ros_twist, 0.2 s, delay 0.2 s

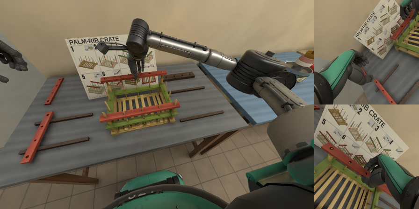R 564 -23 162, 0 0 -100, 100 8 0, 20, tips 15 30 124, 21 65 125, 4 65 125, -12 64 122, -27 63 109. L 492 330 273, 1 0 -100, -94 34 -1, 40, tips 15 -19 125, 21 -74 125, 4 -74 125, -12 -75 121, -27 -77 109. Base. Head -14 44. Camera 134 -19 467, 60 -17 -78, -23 -97 3

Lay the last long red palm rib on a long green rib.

right_twist: {linear: {x: 0.000, y: -0.004, z: -0.079}, angular: {x: 0.00, y: 0.00, z: 0.00}}
right_gripper: {position: 0.005}
right_thumb: {thumb_x: 0.000, thumb_y: 0.000, thumb_z: 0.000}
right_index: {index_x: 0.000, index_y: 0.000, index_z: 0.000}
right_middle: {middle_x: 0.000, middle_y: 0.000, middle_z: 0.000}
right_ring: {ring_x: 0.000, ring_y: 0.000, ring_z: 0.000}
right_little: {little_x: 0.000, little_y: 0.000, little_z: 0.000}
left_twist: {linear: {x: 0.000, y: 0.000, z: 0.000}, angular: {x: 0.00, y: 0.00, z: 0.00}}
left_gripper: {position: 0.040}
left_thumb: {thumb_x: 0.000, thumb_y: 0.000, thumb_z: 0.000}
left_index: {index_x: 0.000, index_y: 0.000, index_z: 0.000}
left_middle: {middle_x: 0.000, middle_y: 0.000, middle_z: 0.000}
left_ring: {ring_x: 0.000, ring_y: 0.000, ring_z: 0.000}
left_little: {little_x: 0.000, little_y: 0.000, little_z: 0.000}
cmd_vel: {linear: {x: 0.000, y: 0.000}, angular: {z: 0.00}}
head: {pan: 0.00, tilt: 0.00}
